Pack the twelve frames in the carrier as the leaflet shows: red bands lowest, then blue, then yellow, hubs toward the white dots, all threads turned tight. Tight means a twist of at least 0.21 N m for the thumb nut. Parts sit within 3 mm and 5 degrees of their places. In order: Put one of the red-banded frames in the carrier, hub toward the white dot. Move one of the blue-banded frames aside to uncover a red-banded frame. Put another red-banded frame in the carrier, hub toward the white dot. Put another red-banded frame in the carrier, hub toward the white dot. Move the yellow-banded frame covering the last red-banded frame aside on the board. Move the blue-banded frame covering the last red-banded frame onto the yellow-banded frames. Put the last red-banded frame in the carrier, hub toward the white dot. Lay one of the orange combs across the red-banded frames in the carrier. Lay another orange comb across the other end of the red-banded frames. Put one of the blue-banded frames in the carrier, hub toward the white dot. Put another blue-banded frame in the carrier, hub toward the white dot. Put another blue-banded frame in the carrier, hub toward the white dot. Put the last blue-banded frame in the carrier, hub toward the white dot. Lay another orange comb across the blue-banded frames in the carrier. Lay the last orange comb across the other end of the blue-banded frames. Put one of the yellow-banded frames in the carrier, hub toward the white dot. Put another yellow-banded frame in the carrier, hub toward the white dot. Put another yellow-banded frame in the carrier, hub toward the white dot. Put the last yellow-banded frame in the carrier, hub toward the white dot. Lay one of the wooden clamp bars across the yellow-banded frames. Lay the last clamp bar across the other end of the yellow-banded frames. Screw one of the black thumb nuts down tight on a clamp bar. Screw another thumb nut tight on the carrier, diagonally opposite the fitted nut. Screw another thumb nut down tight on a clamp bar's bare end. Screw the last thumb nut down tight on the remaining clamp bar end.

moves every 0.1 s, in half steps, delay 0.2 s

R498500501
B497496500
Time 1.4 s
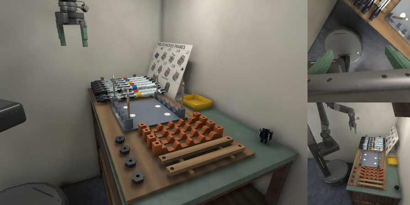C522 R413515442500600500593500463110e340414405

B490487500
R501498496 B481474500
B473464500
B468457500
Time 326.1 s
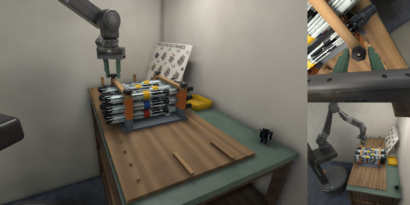C522 R454548437500600501400500497039e391431402

R499496498500386500500
R498496499500386500500
R498498499500384500500
R498498499499384498500
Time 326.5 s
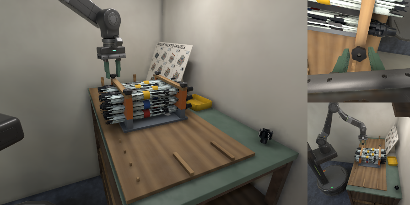C522 R454548437500600500437500422039e391431402

R498498499499386498500
R498498499500386500500
R498498499500384500500
R498498499500384500500
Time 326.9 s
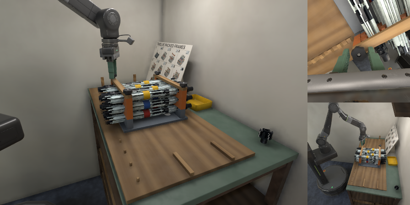C522 R454548437500600500520500402039e391430402

R498498499500384500500
R498498499500386500500
R498498499500386500500
R498498499499384498500
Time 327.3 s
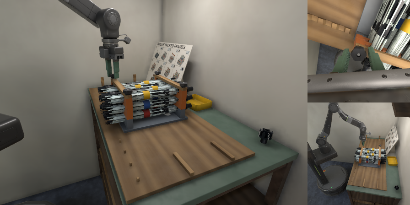C522 R454548437500600500588500452039e391430402

R498500499499384498500
R496498499500386500500
R498498499500386500500
R498498499500384500500
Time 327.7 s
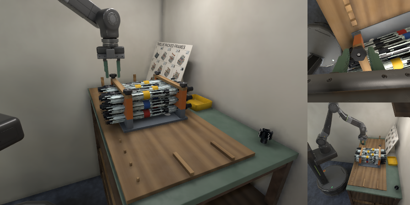C522 R454548437500600500593500537039e391430402

R498498499500384500500
R498498499500386500500
R499498498502390499500
R499498498502408499500
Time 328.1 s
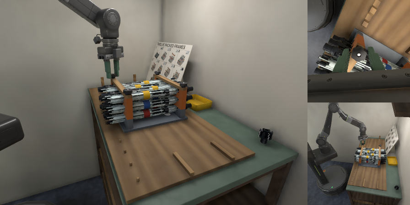C522 R454548437500600500532500595039e391430402

R498498499500434500461
R498498499499466498500
hold
R498498499500498500500
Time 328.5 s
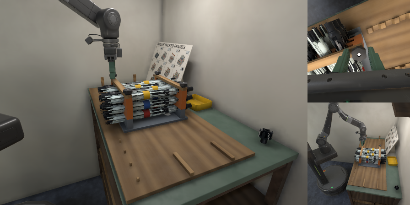C522 R454548437500600500481500598039e391430402

hold
hold
R498498499500504500500
R498498499500524500500
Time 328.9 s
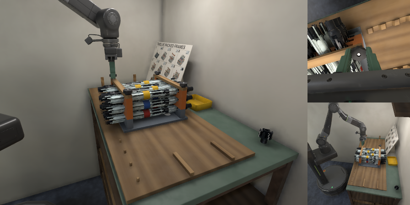C522 R454548437500600500480500598030e391430402

R498498499500550500500
R498500499500580500500
R498500499500604500500
R498500499500614500500
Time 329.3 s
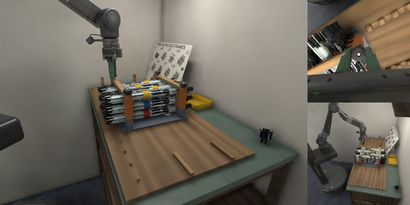C522 R454548437500600500517500599030e391430402

R498500499500616500500
R498500499500616500500
R498500499500614500500
R498500499500614500500
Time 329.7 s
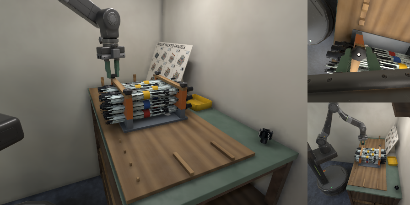C522 R454548437500600500586500551030e391430402

R498500499500616500500
R498500499500616500500
R498500499500616500500
R498500499500616500500
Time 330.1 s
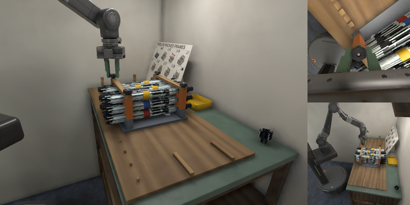C522 R454548437500600500594500467030e391430402

R498500499500614500500
R498500499500614500500
R498500499500616500500
R498500499500616500500
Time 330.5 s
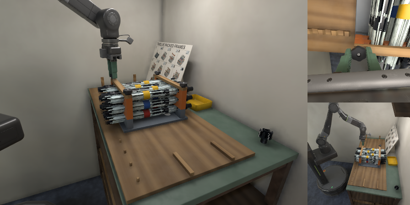C522 R454548437500600500536500407030e391431402

R498500499502616499500
R498500499502616499500
R498500499500614500500
R498500499500614500500
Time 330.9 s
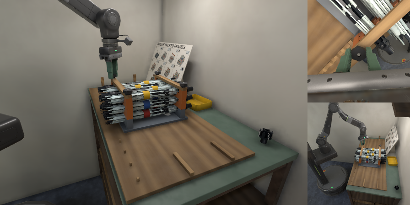C522 R454548437500600500451500413030e391430402

R498500499500616500500
R498500499500616500500
R498500499500612500500
R498500499500592500500
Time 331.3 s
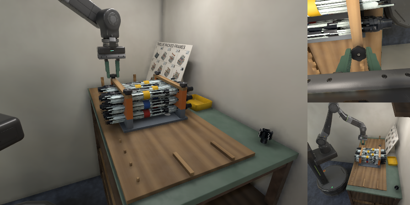C522 R454548437500600500402500481030e391431402

R498500499500566500500
R498500499500534500500
hold
R498500499500502500500
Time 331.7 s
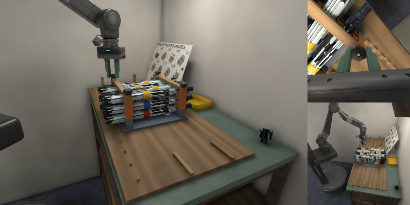C522 R454548437500600500405500532030e391431402

hold
hold
R498500499500498500510
hold
hold
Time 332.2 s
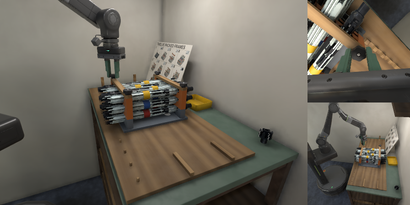C522 R454548437500600500406500533030e391431402

hold
R498496499500496500500
R498496499502476499500
R498498499502450499500
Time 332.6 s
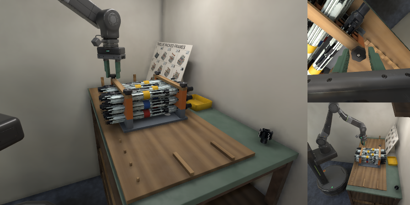C522 R454548437500600500405500532040e391431403

R499498498500420500500
R499498498499396498500
R498498501499386498500
R496498501500384500500
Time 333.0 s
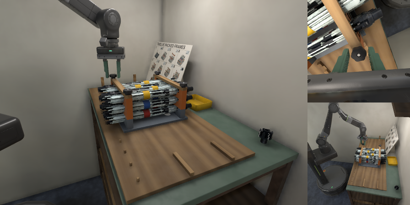C522 R454548437500600500403500476040e391431402

R498498499500386500500
R498498499500386500500
R498498499500384500500
R498500499500384500500
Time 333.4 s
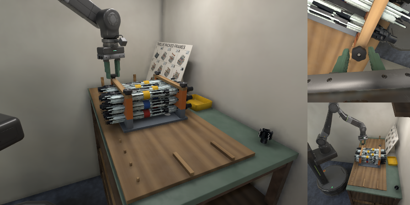C522 R454548437500600500456500410040e391431402

R498500499500386500500
R498498499500386500500
R498498499500384500500
R498498499500384500500
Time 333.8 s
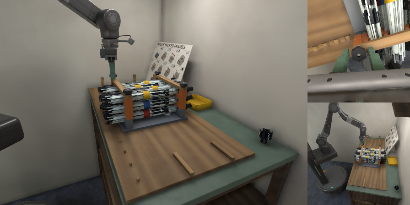C522 R454548437500600500540500409040e391431403

R498498499500386500500
R498498499499386498500
R498498499501384498500
R496498499500384500500
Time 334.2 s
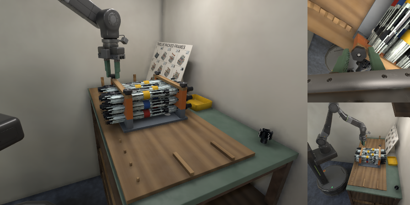C522 R454548437500600500596500472040e391431403

R498498499500386500500
R498498499500386500500
R498498499500384500500
R498498499500384500500
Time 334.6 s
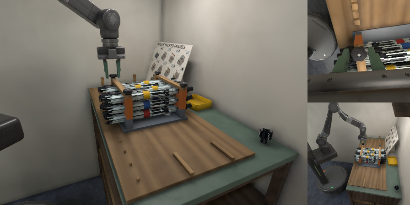C522 R454548437500600500583500556040e391430402

R498498499500384500500
R499498498501390498500
R499498498501410498500
R498498499500434500460
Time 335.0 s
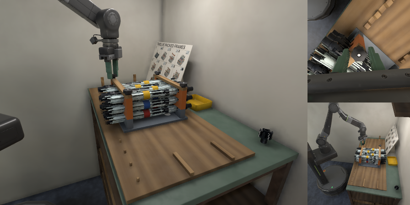C522 R454548437500600500512500599040e391430402

R498498499500464500500
hold
hold
hold
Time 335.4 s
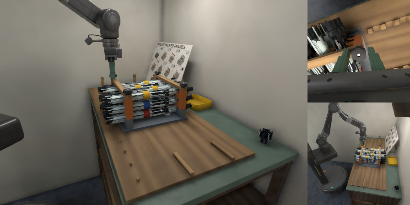C522 R454548437500600500480500598036e391430402

hold
R498500499500504500500
R498500499500524500500
R498500499500550500500
R496500499500580500500
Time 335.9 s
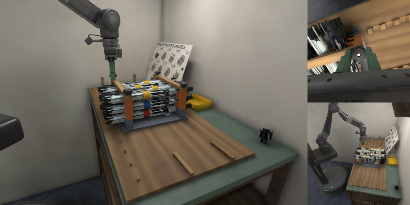C522 R454548437500600501484500599030e391430402

R496500499500604500500
R496500499501614502500
R496500499501614502500
R498500499500614500500
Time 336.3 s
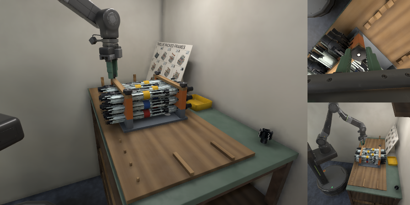C522 R454548437501600500547499588030e391430402

R498500499500616500500
R496500499500616500500
R496500499500616500500
R496500499501616502500
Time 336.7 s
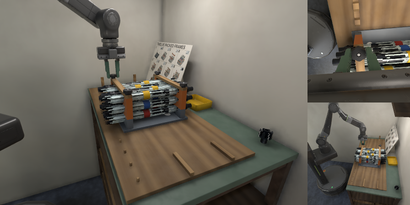C522 R454548437501600500598499521030e391430402

R498500499501614502500
R498500499500614500500
R498500499500616500500
R498500499500616500500
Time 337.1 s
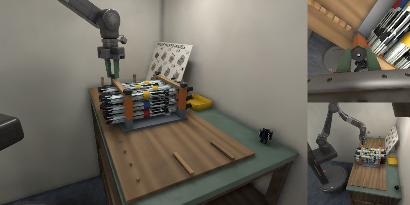C522 R454548437500600500579500439030e391431403

R498500499500616500500
R498500499502616499500
R498500499502614499500
R498500499500614500500
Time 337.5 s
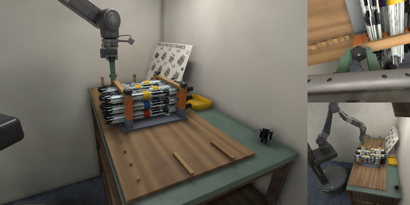C522 R454548437500600500503500400030e391431403

R498500499500616500500
R498500499502616499500
R498500499502616499500
R498500499500616500500
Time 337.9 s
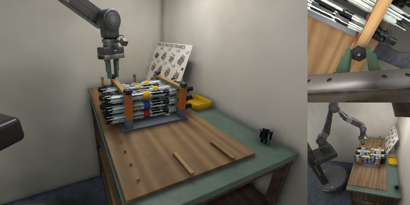C522 R454548437500600500426500433030e391431403

R498500499500612500500
R498500499500590500500
R498500499500564500500
R498500499500536500500
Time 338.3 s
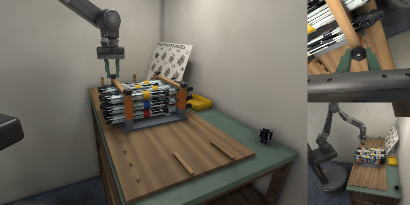C522 R454548437500600500401500511030e391431402

hold
hold
hold
R498500499500500500510
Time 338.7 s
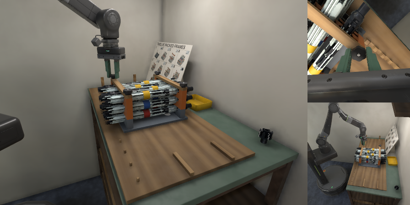C522 R454548437500600500406500533030e391431402

hold
R498500499500498500500
hold
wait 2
R498496499500486500500
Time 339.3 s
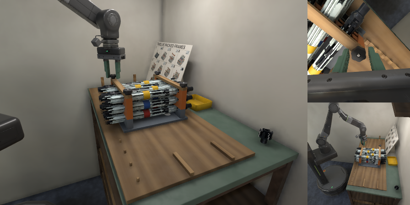C522 R454548437500600500405500532040e391431403

R498498499500464500500
R498498499500436500500
R498498501502406499500
R498498501502390499500
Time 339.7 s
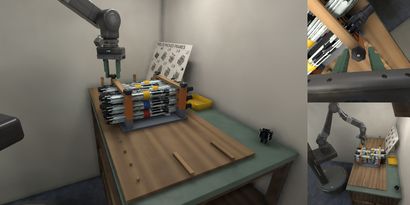C522 R454548437499600500400499506040e391431403

R498498499499386498500
R498498499499386498500
R498498499500384500500
R498498499500384500500
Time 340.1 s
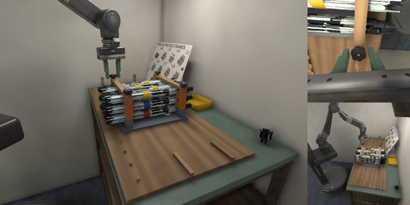C522 R454548437500600500429500429040e391431403

R498498499500386500500
R498498499500386500500
R498498499500384500500
R498498499500384500500
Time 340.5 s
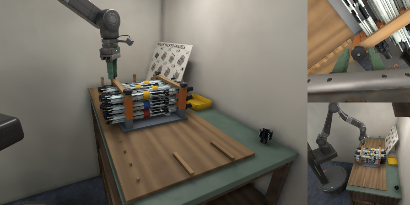C522 R454548437500600500509500400040e391431403

R498498501500386500500
R498500501500386500500
R498500499499384498500
R498498499499384498500
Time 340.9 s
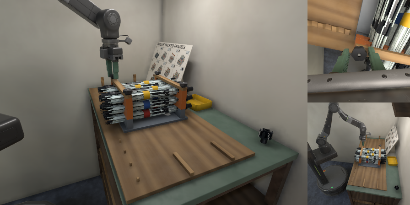C522 R454548437500600500582500443040e391431403

R498496499500384500500
R498498499500386500500
R497500497500386500500
R497498497500384500500
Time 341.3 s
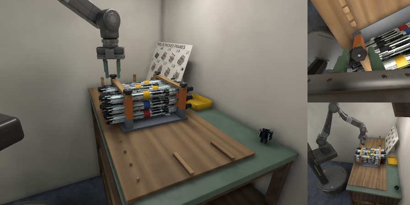C522 R454548437500600500597500526040e391431403

R498498499500384500500
R498498499502386499500
R498498499502386499500
R498498499499398498500
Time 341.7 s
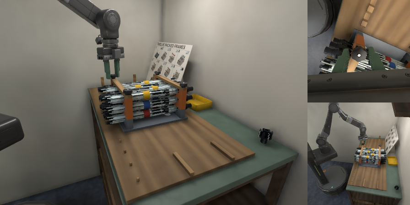C522 R454548437500600500542500591040e391431402

R498498499499420498500
R498498499500450500460
R499498498500478500500
hold
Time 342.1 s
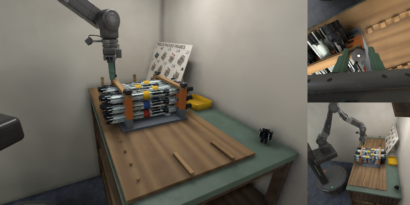C522 R454548437500600500483500599040e391430402

hold
hold
hold
R498498499500514500500
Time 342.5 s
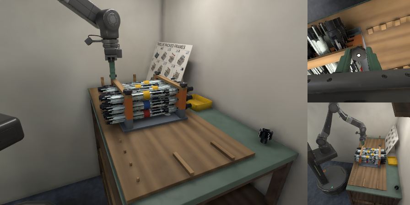C522 R454548437500600500480500598031e391431402

R498498499500538500500
R498498499500566500500
R496498499500592500500
R496498499500608500500
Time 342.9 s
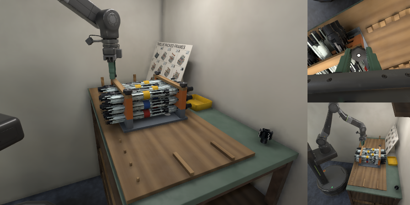C522 R454548437500600500508500600031e391431403

R496498499500614500500
R496498499500616500500
R496498499500616500500
R496498499500616500500
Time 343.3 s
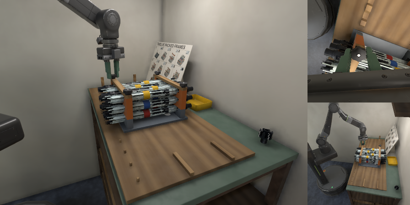C522 R454548437500600500580500560031e391431403

R496498499500616500500
R496498499500616500500
R496498499500614500500
R496498499500614500500
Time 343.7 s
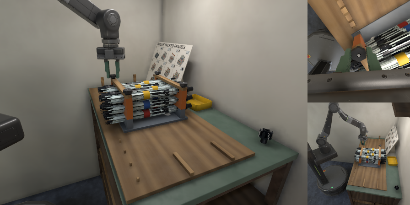C522 R454548437500600500597500477031e391431403

R496498499500616500500
R496498499500616500500
R496498499500616500500
R496498499500616500500
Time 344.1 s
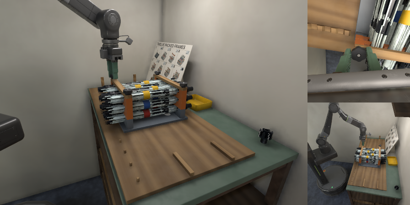C522 R454548437500600500545500411031e391431403

R496498499500614500500
R496498499500614500500
R496498499500616500500
R496498499500616500500
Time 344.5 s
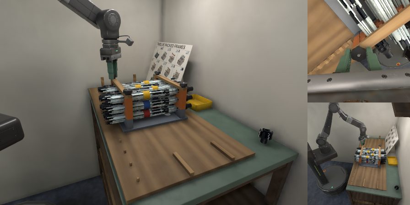C522 R454548437500600500461500408031e391431403

R496498499500616500500
R496498499500616500500
R496498499500614500500
R496498499500602500500
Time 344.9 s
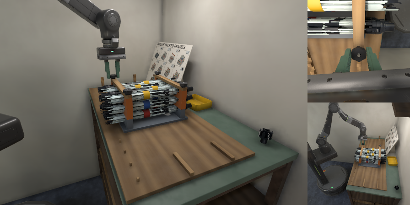C522 R454549437500600500404500471031e391431403

R496498499500580500500
R496498499500550500500
R496498499500522500500
hold
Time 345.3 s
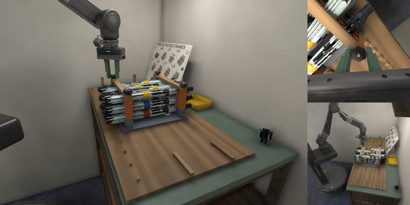C522 R454549437500600500405500530031e391431403

hold
R496498499500498500510
R496498499500498500508
hold
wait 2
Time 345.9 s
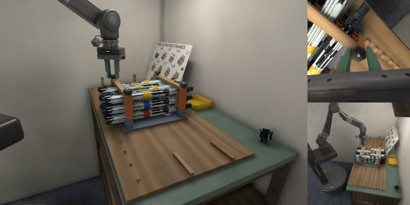C522 R454549437500600500406500533037e391431403

hold
R499498498500496500500
R499498498500476500500
R498498501500450500500
R498498501500420500500
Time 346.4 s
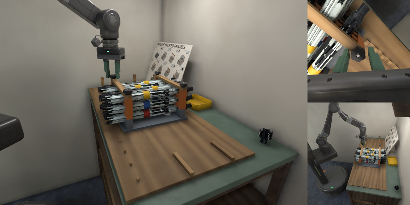C522 R454549437500600500404500529039e391431403

R498498499500396500500
R498498499502386499500
R498498499502386499500
R498498499500386500500
